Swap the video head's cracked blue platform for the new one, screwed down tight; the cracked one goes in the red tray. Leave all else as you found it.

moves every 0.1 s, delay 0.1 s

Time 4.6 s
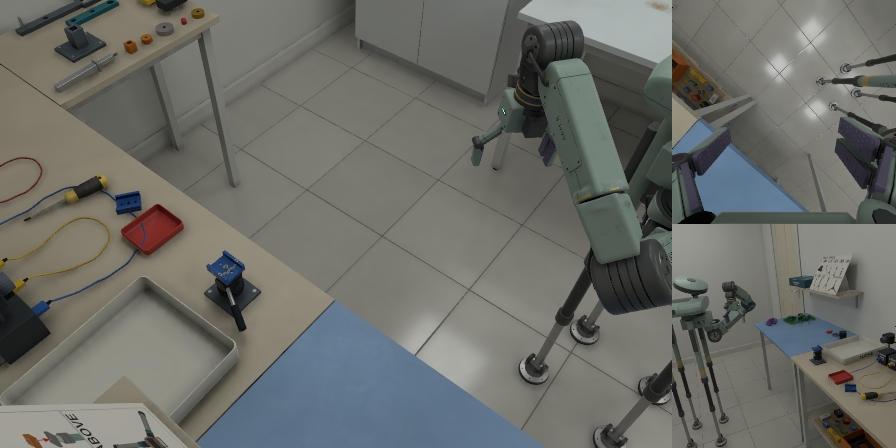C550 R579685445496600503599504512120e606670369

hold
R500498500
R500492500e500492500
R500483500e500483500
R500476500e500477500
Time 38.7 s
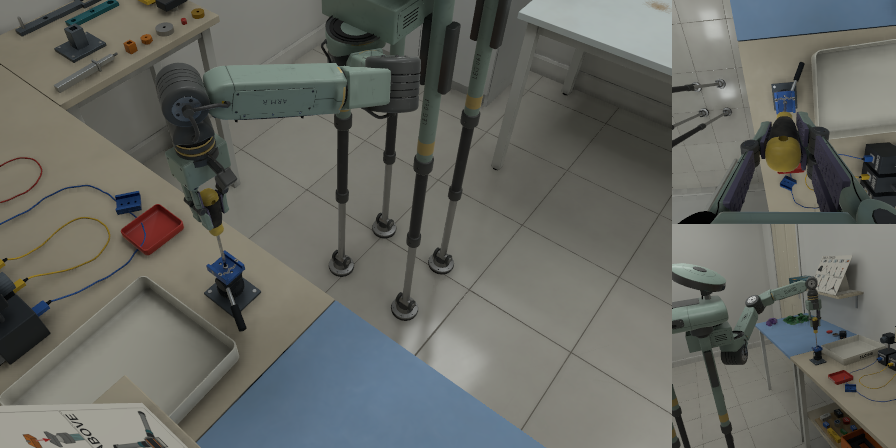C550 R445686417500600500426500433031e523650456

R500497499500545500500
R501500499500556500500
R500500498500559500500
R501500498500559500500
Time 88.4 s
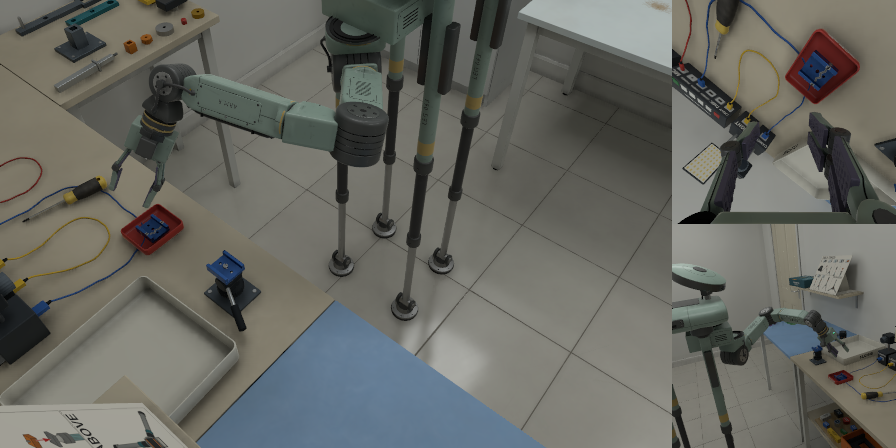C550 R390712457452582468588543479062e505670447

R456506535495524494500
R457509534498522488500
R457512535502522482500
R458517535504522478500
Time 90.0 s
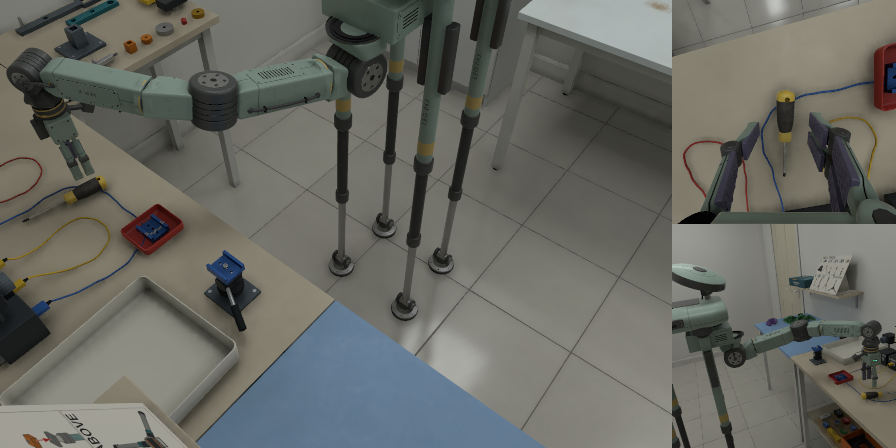C550 R350729490500600500560500420062e439678479

R499532497500501500500
R499534498
R500531500
R500526500
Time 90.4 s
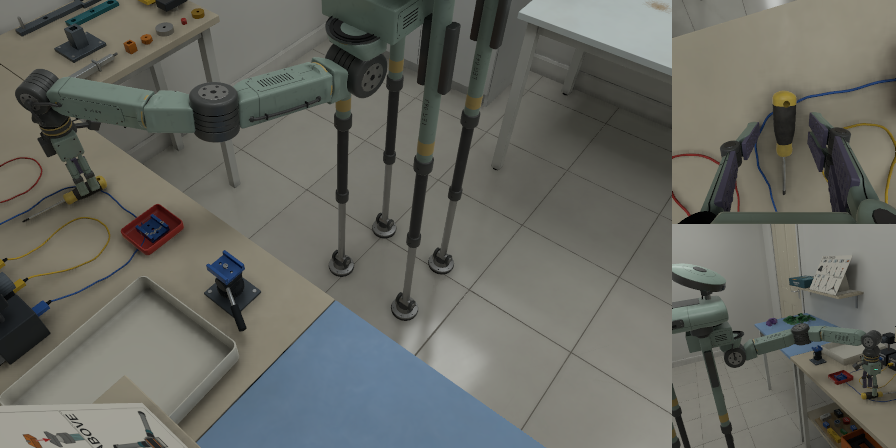C550 R349742489500600500559500419062e439684478

R500517500
R500510500
hold
hold
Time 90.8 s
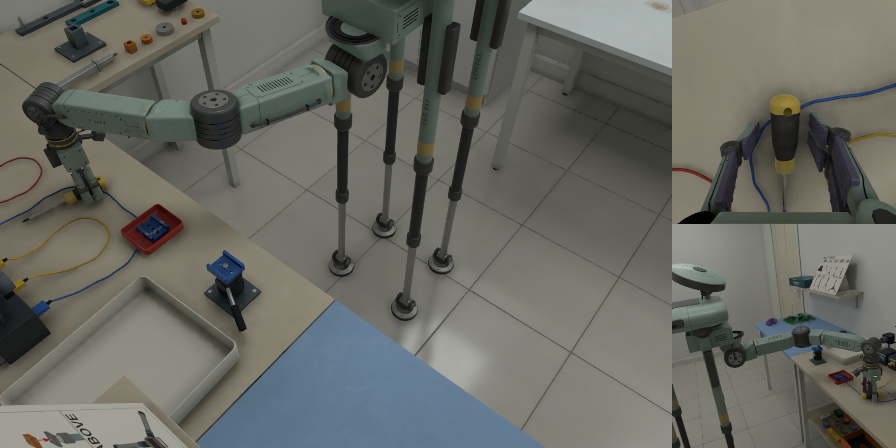C550 R349747489500600500559500419062e439687477

R500500499500500500468
hold
hold
hold
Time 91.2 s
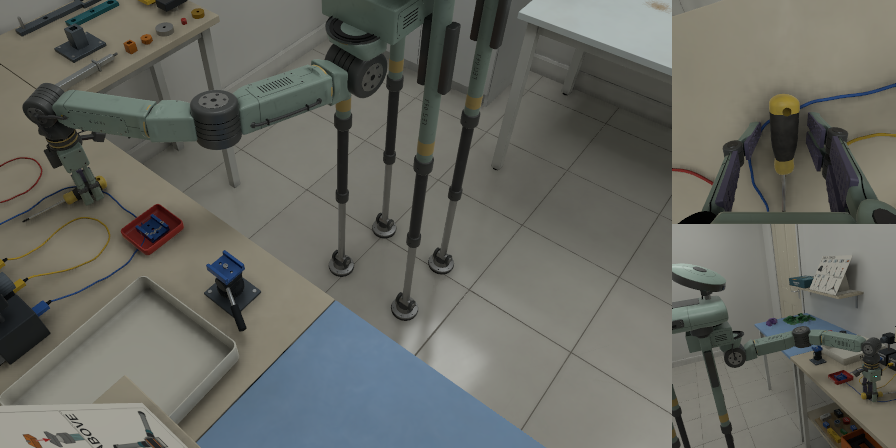C550 R349747489500600500559500419051e439687477

hold
hold
hold
hold
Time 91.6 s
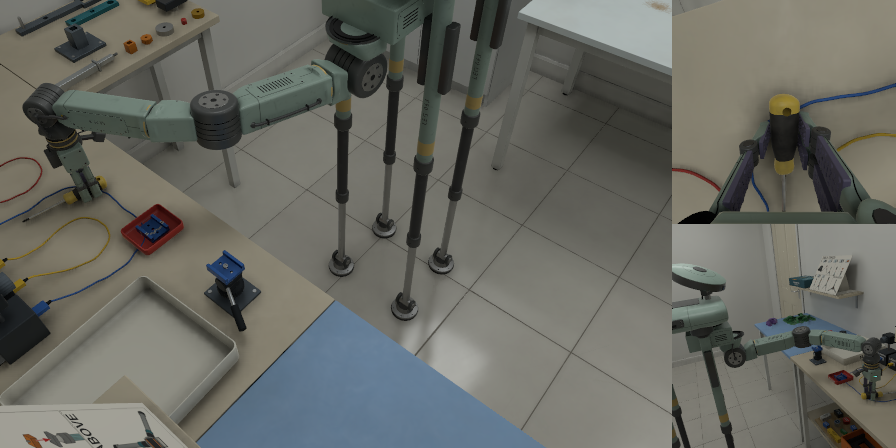C550 R349747489500600500559500419033e439687477

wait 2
R503486499500499501500
R507474497501497502500
R515473493505488508500
R524484490509479513500
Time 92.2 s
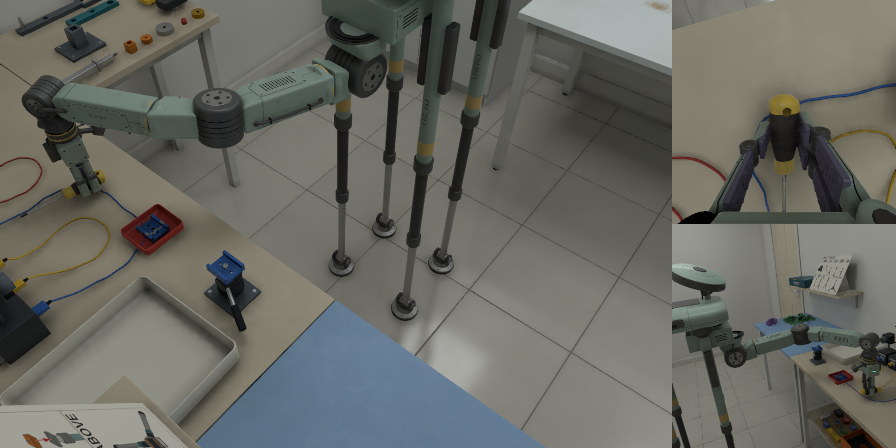C550 R352740488495600502565505424033e445683471

R531489485511475516500
R533489485511474516500e566508453
R534488485512474516500e569510460
R535487484514474516500
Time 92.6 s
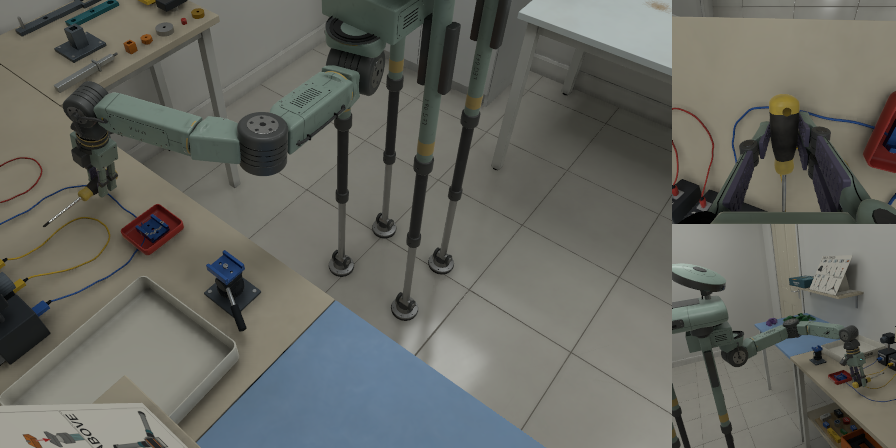C550 R368734481466593511584536460033e472685452

R535485484517475515500
R534483485520477514500
R533482485521479514500
R534481484521478514500
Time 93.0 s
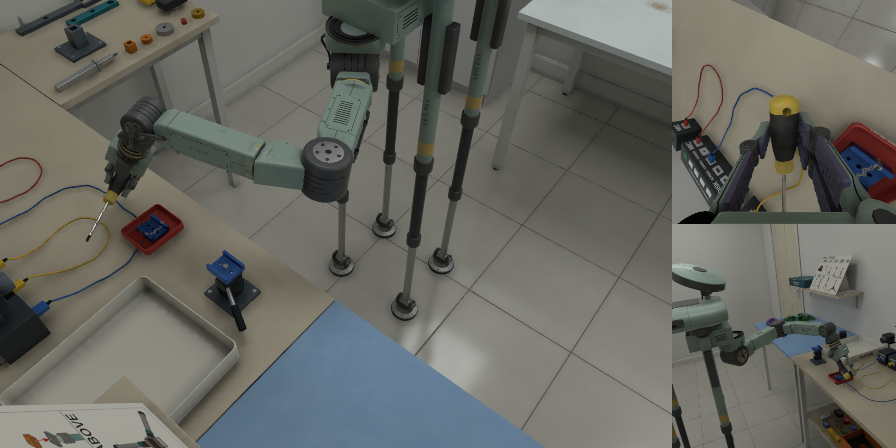C550 R382727474441579520580559503033e502693443

R534480485521480513500
R534479485523481512500
R534477484526483512500
R534476484527485511500
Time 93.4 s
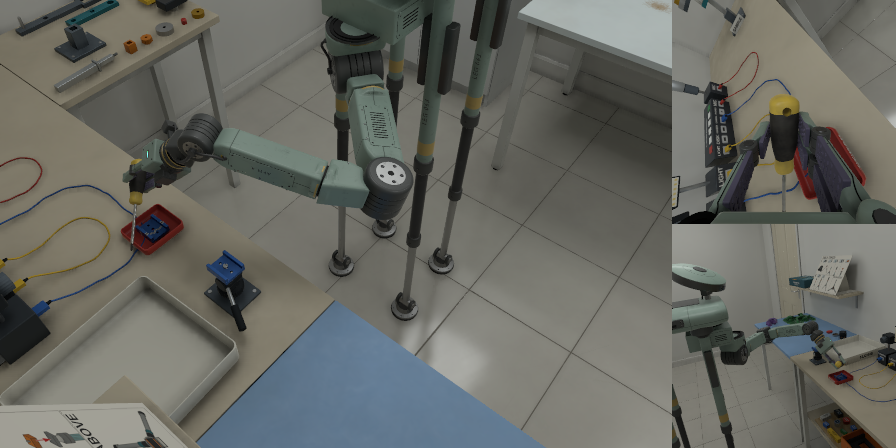C550 R395719469424561524565565540033e528706445

R533475485527487511500
R534476485527487512500
R535482484529489511500
R535488483530491511500
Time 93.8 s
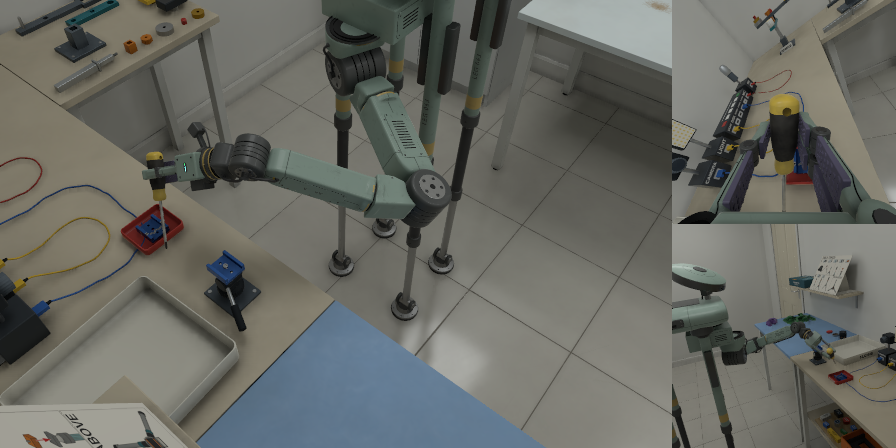C550 R410709463411537528544551574033e546724456

R534496484530493511500
R534501485531495511500
R534503485531497510500
R532505485529498510500
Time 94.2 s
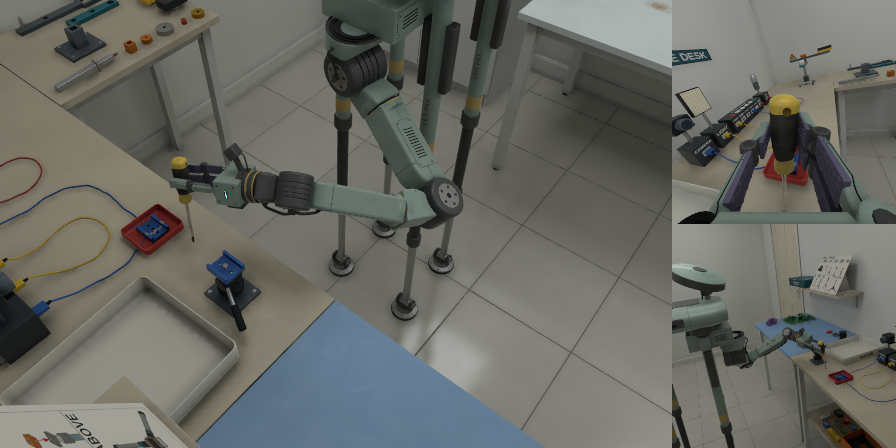C550 R425708456405508530531519593032e555746473

R524510489521498507500
R516513493512499504500
R516513495505500501500
R522509493501500498500
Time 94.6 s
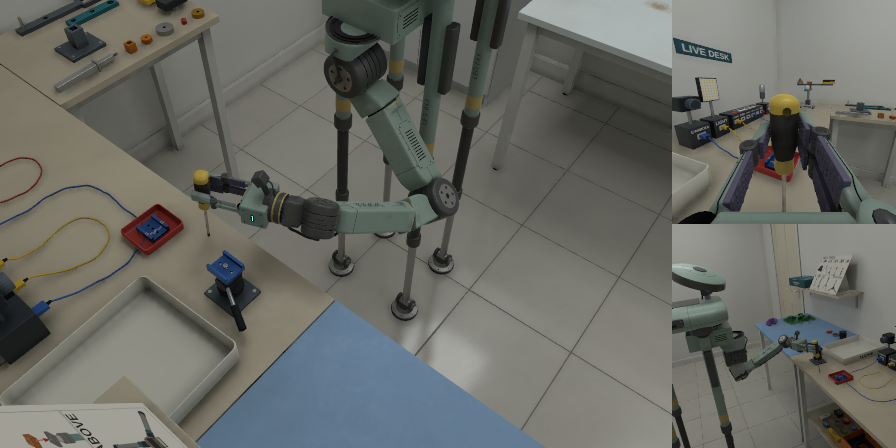C550 R434713452404494528528500596032e556757486

R527507492496501488500
R529509491493501477500
R529511491491500470500
R529512492491500468500
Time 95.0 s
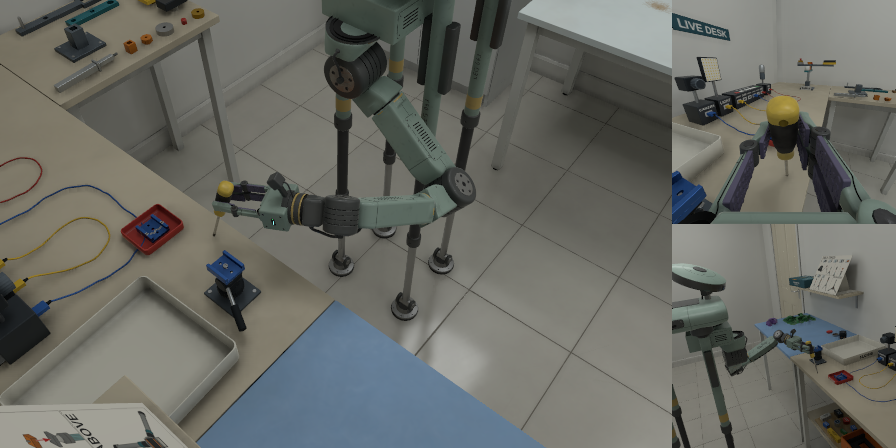C550 R446716449406523527528500596032e568741482

R529513492490500467500
R527514491491500469500
R521512493492500474500
R515509495494500480490
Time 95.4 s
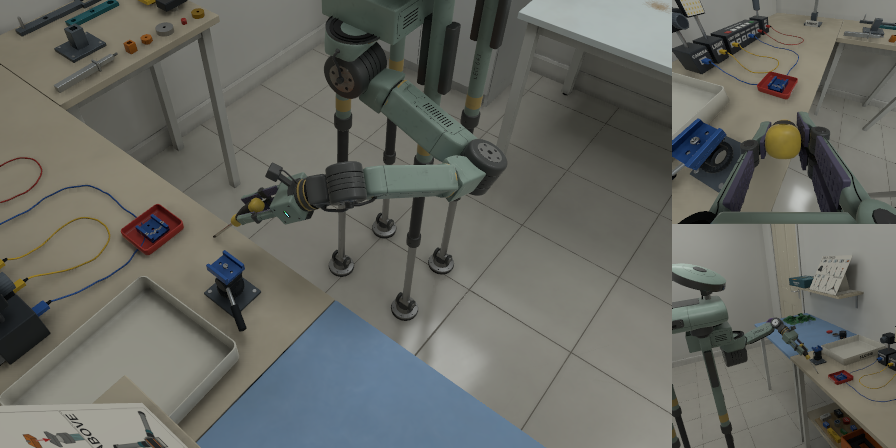C550 R457722445426563522528500596032e576714475

R508505498497500489490
R503502499499500496490
hold
hold
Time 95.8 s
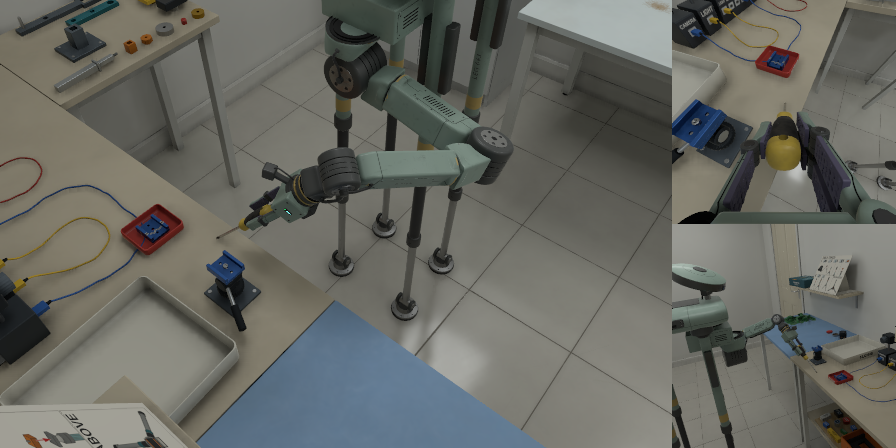C550 R459723445432571520528500596031e576709473

hold
hold
hold
R497486501506492495500
R495471501513483490500
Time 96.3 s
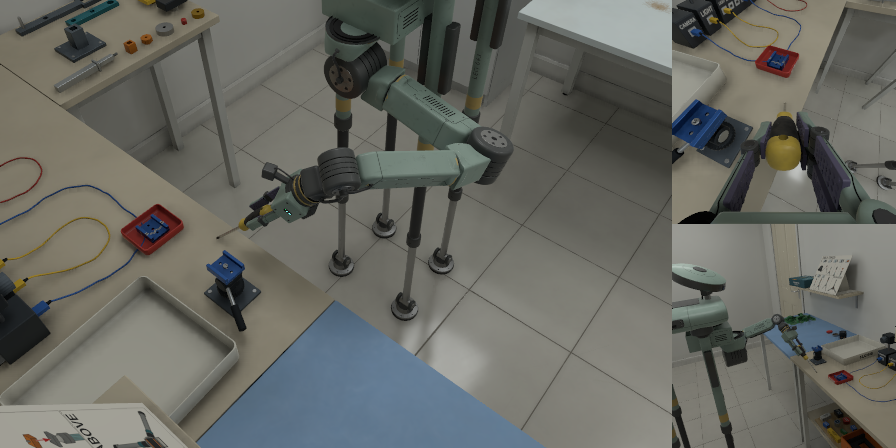C550 R459721445433572519524496597031e576706473

R492459500519473486500
R492457497521465485500
R491454496523460484500
R491455496523460484500
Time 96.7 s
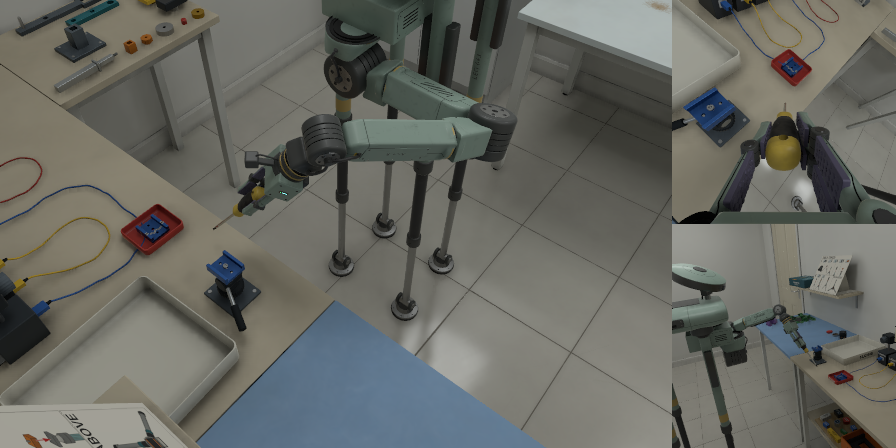C550 R456706444441580513482471594031e571678470

R491457495524459483500e472435501
R491462495523459483500e469463491
R491467493521458484500e468488481
R492473491518457485500e466500476
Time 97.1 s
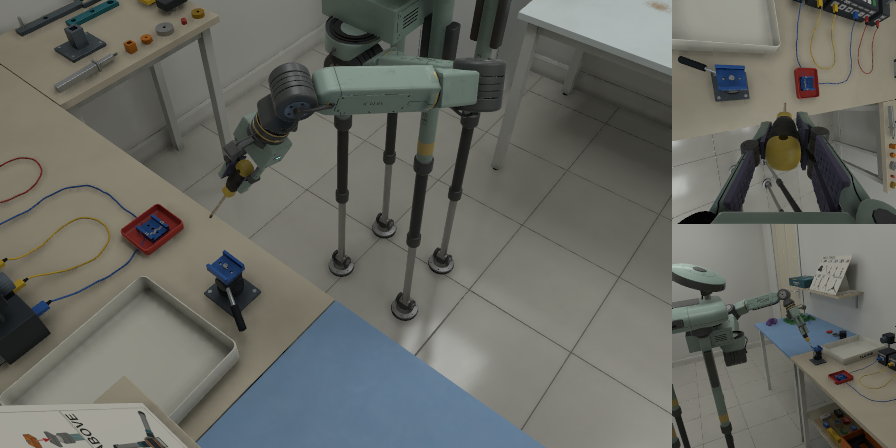C550 R452688442455589511427456553031e558660466

R492480489515456485500e467500479
R492486487514454485500e467492485
R492493486512454485500e469489490
R492495485512453486500e470486493
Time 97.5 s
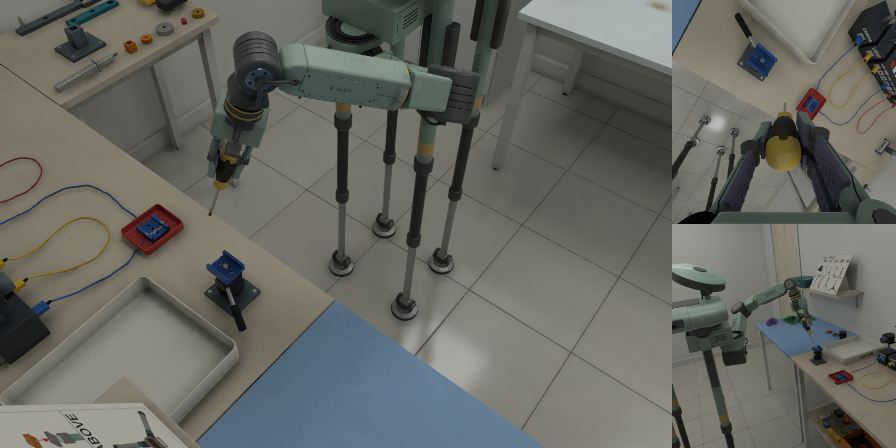C550 R449680437469595507405470487031e544657459

R492497485509453487500e471485496
R493497484505453487500e472487497
R493498483503451487500e471487498
R493499482503453489500e472483502
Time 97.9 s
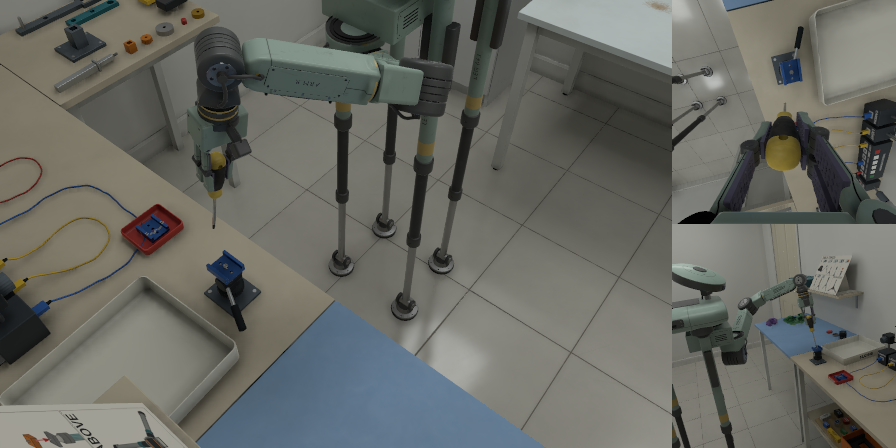C550 R446679431485599503432492427031e532651457

R496503478502458490500e475484504
R498506476500466492500e479490502
R500509477499475494500
R502509482499485497500
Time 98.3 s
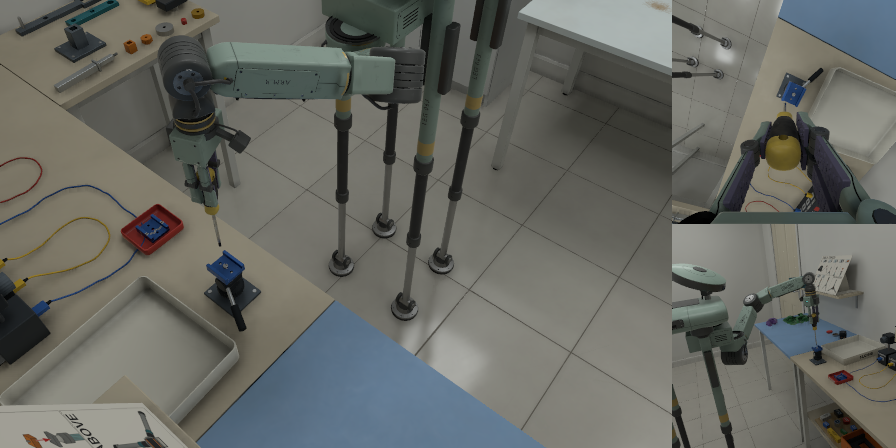C550 R444681421498600501482500402031e522647458

R502505490499493499500
hold
hold
R500500500500500500500
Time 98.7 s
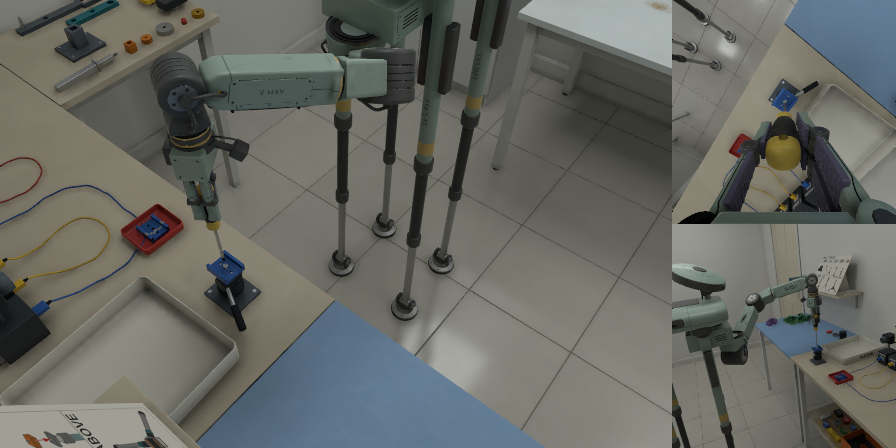C550 R445683418500600500492500400031e522647458

hold
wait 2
R500503501
R501507501
R501509500
